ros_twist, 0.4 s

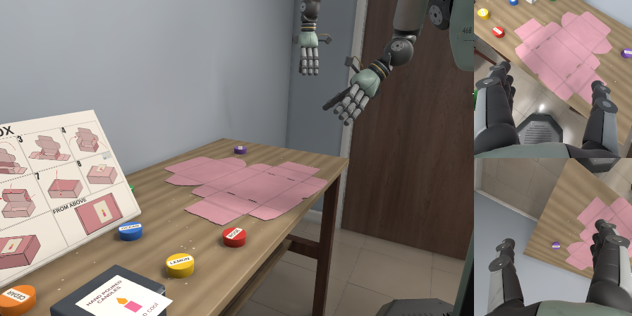R 465 -499 347, 0 0 -100, 0 100 0, 126, tips 0 -75 145, 23 74 147, 0 74 147, -23 74 147. L 474 -79 256, 70 -1 -71, 0 -100 1, 126, tips 0 76 145, 23 -74 147, 0 -74 147, -23 -74 147. Base. Camera 822 905 423, -6 -95 -30, -100 6 2

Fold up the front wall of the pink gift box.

right_twist: {linear: {x: 0.001, y: 0.000, z: 0.000}, angular: {x: 0.00, y: 0.00, z: 0.00}}
right_gripper: {position: 0.126}
right_thumb: {thumb_x: 0.000, thumb_y: 0.000, thumb_z: 0.000}
right_index: {index_x: 0.000, index_y: 0.000, index_z: 0.000}
right_middle: {middle_x: 0.000, middle_y: 0.000, middle_z: 0.000}
right_ring: {ring_x: 0.000, ring_y: 0.000, ring_z: 0.000}
left_twist: {linear: {x: 0.001, y: 0.000, z: 0.000}, angular: {x: 0.00, y: 0.00, z: 0.00}}
left_gripper: {position: 0.126}
left_thumb: {thumb_x: 0.000, thumb_y: 0.000, thumb_z: 0.000}
left_index: {index_x: 0.000, index_y: 0.000, index_z: 0.000}
left_middle: {middle_x: 0.000, middle_y: 0.000, middle_z: 0.000}
left_ring: {ring_x: 0.000, ring_y: 0.000, ring_z: 0.000}
cmd_vel: {linear: {x: 0.195, y: 0.232}, angular: {z: -0.581}}
